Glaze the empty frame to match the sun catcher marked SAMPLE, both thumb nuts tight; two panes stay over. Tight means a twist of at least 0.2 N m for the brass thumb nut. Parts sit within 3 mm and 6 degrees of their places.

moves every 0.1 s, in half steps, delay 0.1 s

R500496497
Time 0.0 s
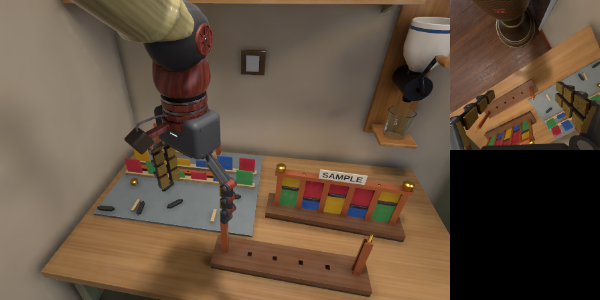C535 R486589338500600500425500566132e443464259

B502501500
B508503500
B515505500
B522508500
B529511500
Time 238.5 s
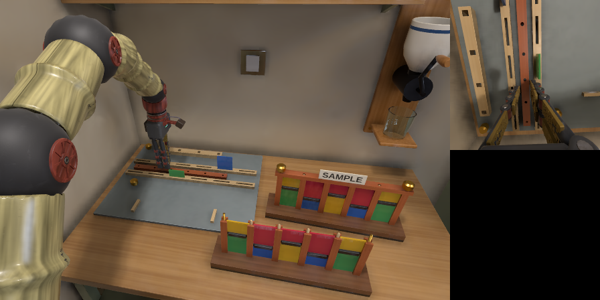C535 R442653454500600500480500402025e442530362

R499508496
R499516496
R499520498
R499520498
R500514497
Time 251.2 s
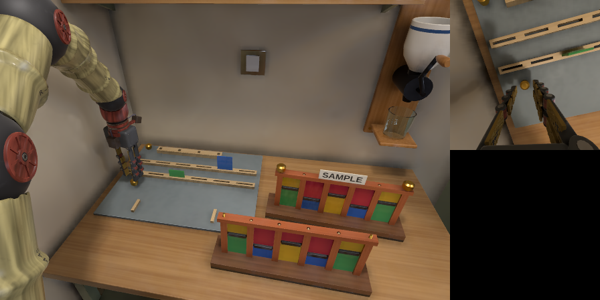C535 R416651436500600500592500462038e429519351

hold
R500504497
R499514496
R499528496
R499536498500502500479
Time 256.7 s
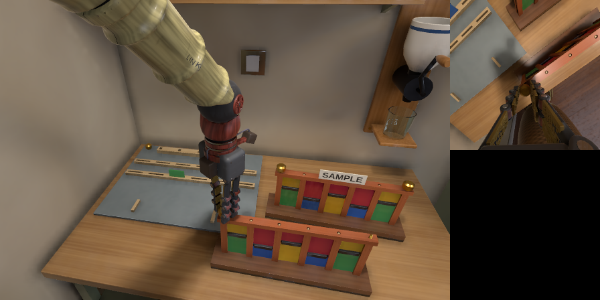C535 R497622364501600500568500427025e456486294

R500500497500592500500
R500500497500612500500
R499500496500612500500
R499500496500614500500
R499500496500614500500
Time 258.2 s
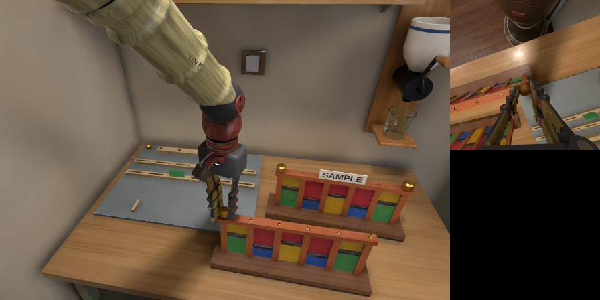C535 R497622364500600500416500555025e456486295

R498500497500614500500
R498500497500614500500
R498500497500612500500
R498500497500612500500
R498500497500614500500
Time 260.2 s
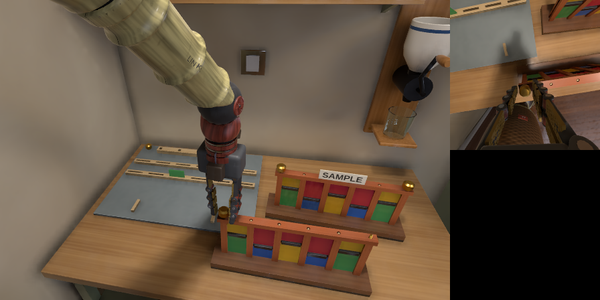C535 R497622364501600500595499468036e456486294

R499498498500454500500
R500498497500414500500
R500498497501392502500
R500496497501388502500
R500496497500388500500
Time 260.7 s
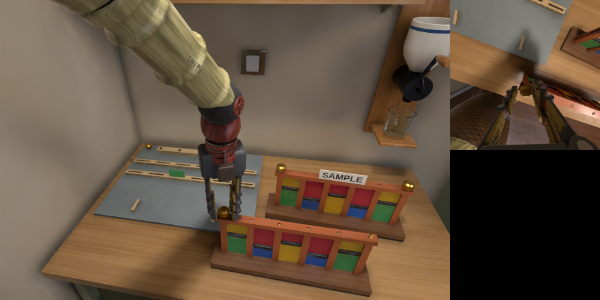C535 R497623364500600501595500530036e456486294

R500496497500388500500
R500498497500388500500
R500498497501388502500
R500498497501388502500
R500496497500388500500
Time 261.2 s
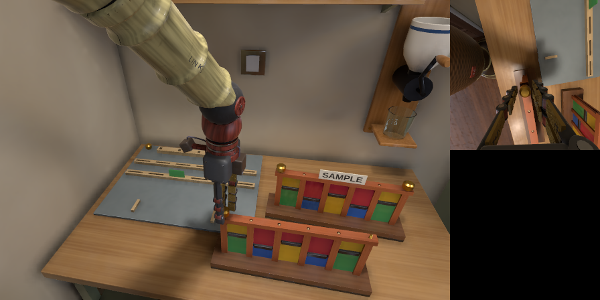C535 R497623364499600500523500597036e457486295

R499496496500388500500
R499496496500388500500
R500498497500390500500
R500498497501390502500
R500498497501388502500
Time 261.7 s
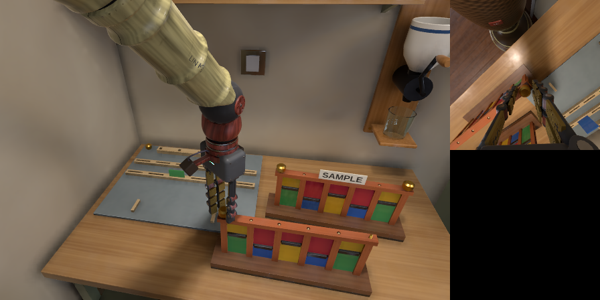C535 R497622364500600499429500570036e457486295

R500496497500388500500
R499496496500388500500
R500498497500388500500
R500498497501388502500
R500498497501388502500
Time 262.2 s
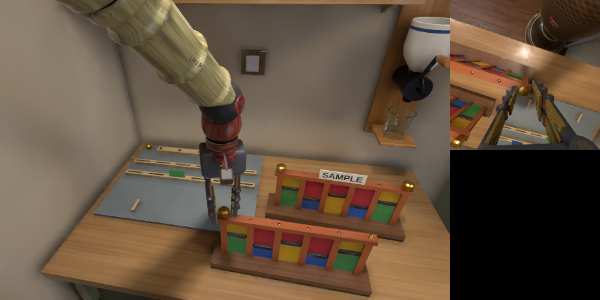C535 R497623364500600499403500475036e457486295

R500496497502388499500
R499496496502388499500
R498496497500390500500
R500498497500390500500
R502498499501388502500
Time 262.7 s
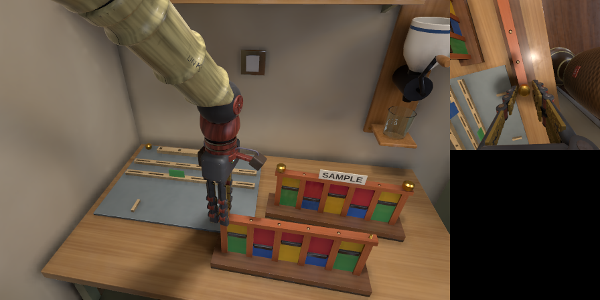C535 R497622364501600499471499404036e456486295

R500496497501388502476
R500496497500388500500
R500496497502396499500
R500498497501434502500
R500498497501476502500
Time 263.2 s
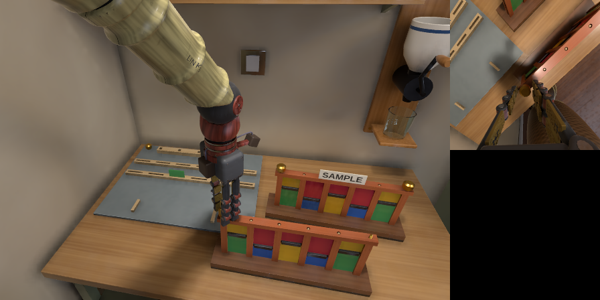C535 R497622364501600500563500422036e456485295

R500498497500496500500
hold
hold
hold
hold
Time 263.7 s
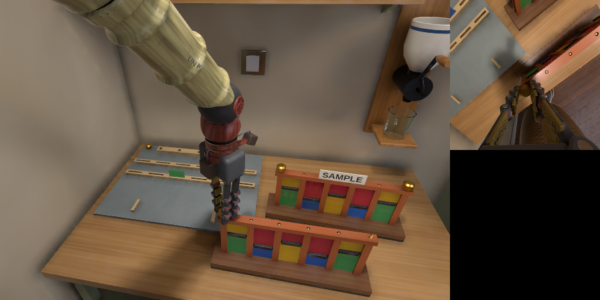C535 R497623364501600500566500425025e456485295

R499496496500546500500
R499496496500592500500
R499496496500610500500
R499496496499612498500
R499496496499612498500
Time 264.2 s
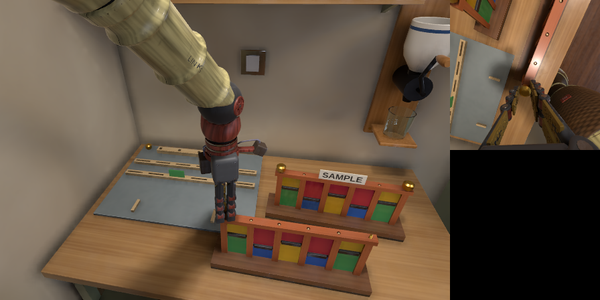C535 R497623364501600500510500400025e456485294

R499496496500612500500
R499496496498612501500
R499496496498614501500
R499496496498614501500
R499496496498612501500
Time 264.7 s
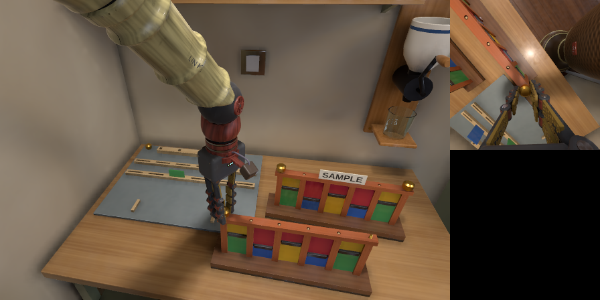C535 R497623364500600500419500441025e456486295

R499496496500612500500
R498496497498612501500
R498496497498612501500
R498496497500612500500
R498496497500612500500
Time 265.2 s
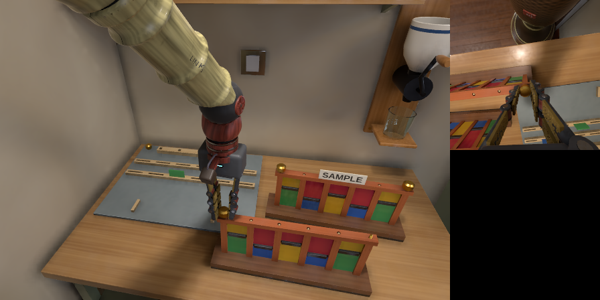C535 R497623364500600499408500538025e457486295

R498496497500612500500
R498496497500612500500
R498496497500612500500
R498496497500612500500
R498496497500612500500
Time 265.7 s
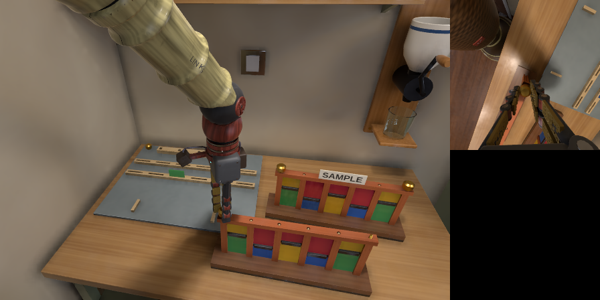C535 R497623364500600500485500599025e457486295

R499496498500612500500
R499496498500612500500
R499496498500612500500
R499496498500612500500
R499496498500612500500
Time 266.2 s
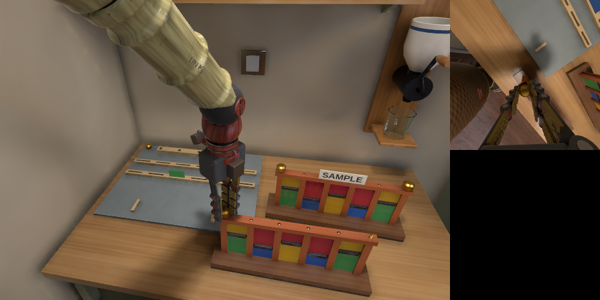C535 R497623364500600501577500563025e457485295

R499496498500612500500
R499496498500612500500
R500496497499604498511
R500496497499566498500
R500496497500524500500
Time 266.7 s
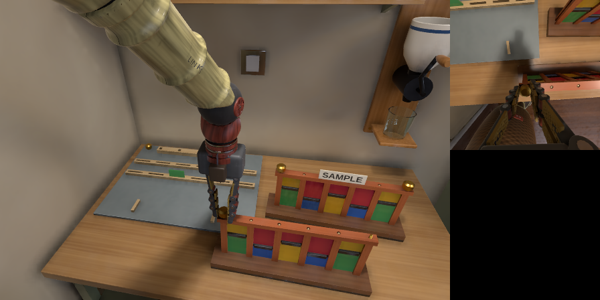C535 R497623364500600500596500472025e456485295

R500496497500504500500
hold
hold
hold
hold
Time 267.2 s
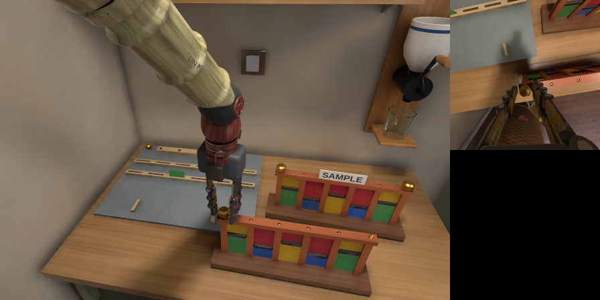C535 R497623364500600500595500468036e456485295

R499498496500492500500
R499498496500454500500
R500498497500414500500
R500496497501392502500
R500496497501388502500
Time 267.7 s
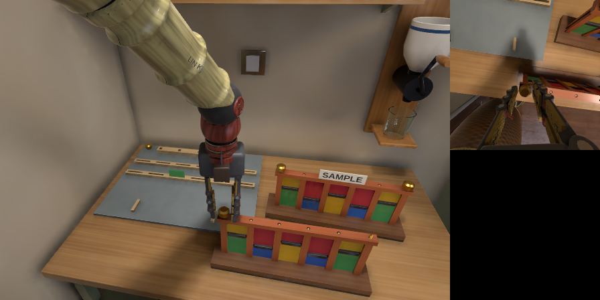C535 R497623364500600500600500509036e457485295

R500496497503388500500
R499498498502388499500
R499498496500388500500
R500498497500388500500
R500496497500388500500
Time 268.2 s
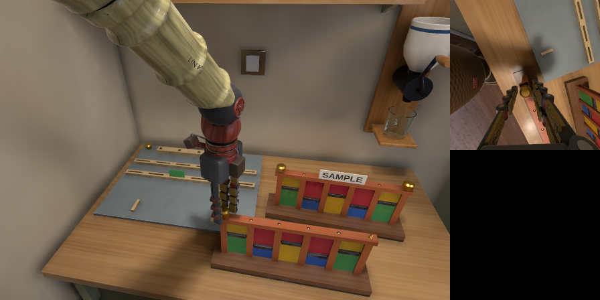C535 R497623364500600500543500590036e457485295

R500496497500388500500
R500496497500388500500
R500498497501390502500
R500498497501390502500
R500496497500388500500
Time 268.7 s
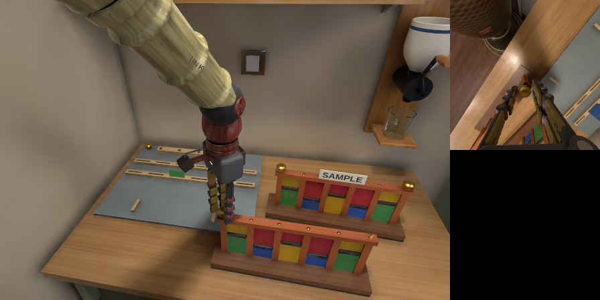C535 R497623364499600500445499584036e457486295

R500496497500388500500
R500496497500388500500
R500498497500388500500
R500496497500388500500
R500496497501388502500
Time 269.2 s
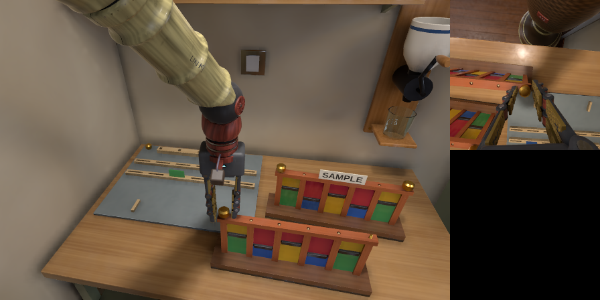C535 R497623364500600499400500496036e457486295

R500496497501388502500
R499498496502390499500
R498498497502390499500
R500496497500388500500
R500496497500388500500
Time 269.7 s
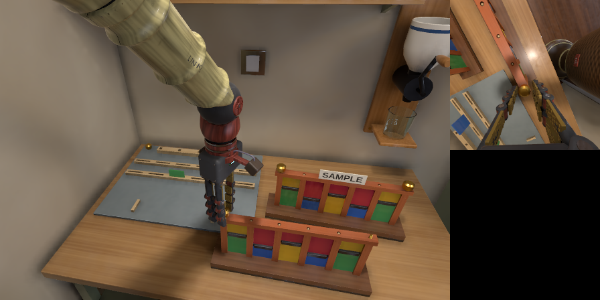C535 R497623364501600499452500412036e456485295

R500498497501388502500
R500498497501388502476
R500498497500388500500
R500496497500396500500
R500496497500434500500
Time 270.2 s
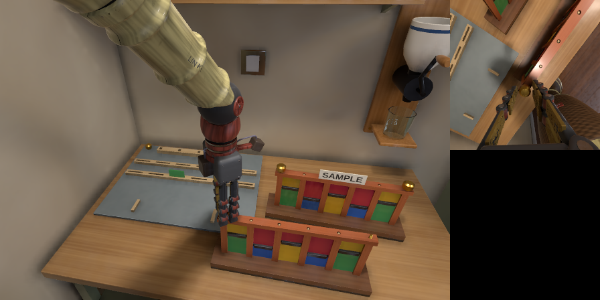C535 R497623364501600500550499413036e457485295

hold
hold
R499498496500500500500
hold
hold
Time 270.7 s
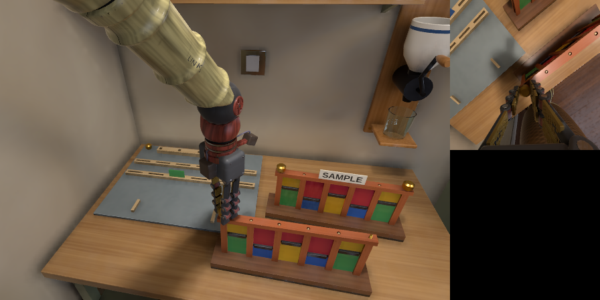C535 R497623364501600500566499425025e456485295

R499498496500546500500
R499498496500592500500
R499498496500610500500
R499498496500610500500
R499498496500612500500
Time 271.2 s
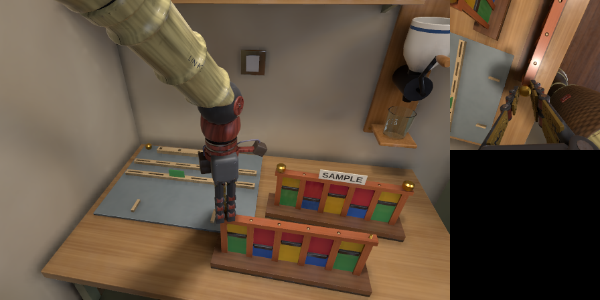C535 R497623364501600500509500400024e457485295

R499498496500612500500
R499498496500612500500
R499498496500612500500
R499498496499612498500
R499498496499612498500
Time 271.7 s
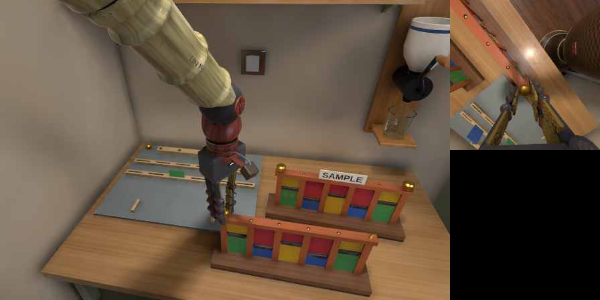C535 R497623364500600500420500440024e457485295

R499498496500612500500
R498498497500612500500
R498498497500612500500
R498498497500612500500
R498498497500612500500
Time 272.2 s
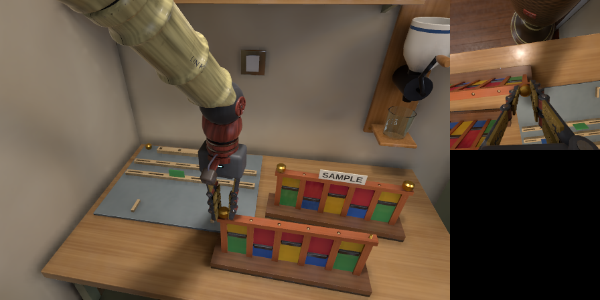C535 R497623364500600500407500538024e457486295

R498498497500612500500
R498498497500612500500
R498498497500612500500
R498498497500612500500
R498498497498612501500
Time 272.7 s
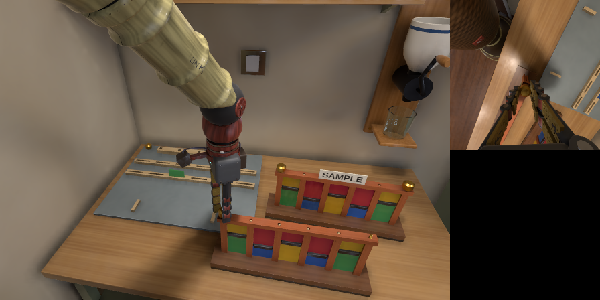C535 R497623364500600501484499599024e457485295

R498498497498612501500
R498498497500612500500
R499498498500612500500
R499498498498612501500
R499498498498612501500
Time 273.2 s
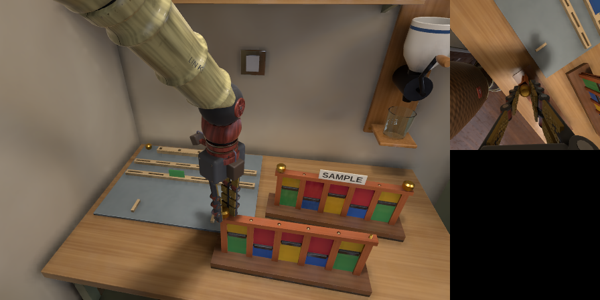C535 R497623364500600501576499564024e457485295

R499498498500612500500
R499498498500612500500
R499498498500604500511
R500498497500566500500
R500498497500526500500
